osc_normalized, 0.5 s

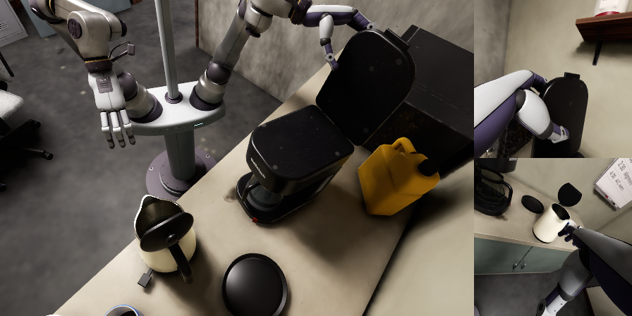R 395 -212 232, 0 0 -100, 100 0 0, 106, tips 17 -41 116, 32 144 114, 5 145 115, -21 146 111. L 558 347 495, 83 20 -52, -3 -91 -41, 79, tips 17 -4 137, 27 -99 138, 6 -100 138, -16 -100 134. Camera 976 -140 883, -48 27 -84, 34 94 11

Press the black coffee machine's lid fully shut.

[0.000, 0.000, 0.000, 0.000, 0.000, 0.000, -1.00, 0.000, 0.000, 0.000, 0.000, 0.000, 0.000, 0.000, 0.000, 0.000, 0.000, 0.000, 0.000, 0.163, -0.683, -0.073, 0.384, 0.136, -0.113, -0.28, 0.001, -0.072, 0.001, -0.002, -0.019, 0.001, 0.000, 0.054, 0.000, 0.004, 0.055, 0.000]
